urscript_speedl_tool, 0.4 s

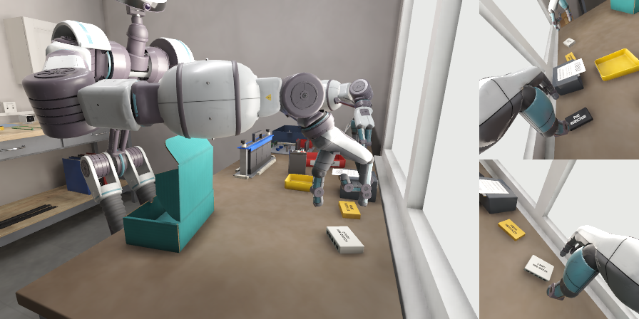R 225 236 555, -1 100 0, 100 1 3, 52, tips 21 8 153, 21 108 155, 8 54 93. L 475 236 1051, -1 100 0, 9 0 100, 40, tips 21 -17 153, 21 -100 154, 8 -55 93. Base. Camera 364, 0 26 97, 100 0 0

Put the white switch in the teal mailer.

speedl(in_tool([-0.028, 0.040, 0.094, -0.01, 0.01, 0.02]), a=5) # right
rq_move(143) # right
set_thumb([0.000, 0.000, 0.000]) # right
set_index([0.000, 0.000, 0.000]) # right
set_middle([0.000, 0.000, 0.000]) # right
speedl(in_tool([-0.046, -0.014, 0.092, 0.00, 0.00, 0.01]), a=5) # left
rq_move(169) # left
set_thumb([0.000, 0.000, 0.000]) # left
set_index([0.000, 0.000, 0.000]) # left
set_middle([0.000, 0.000, 0.000]) # left
set_base([0.001, 0.001, 0.000])
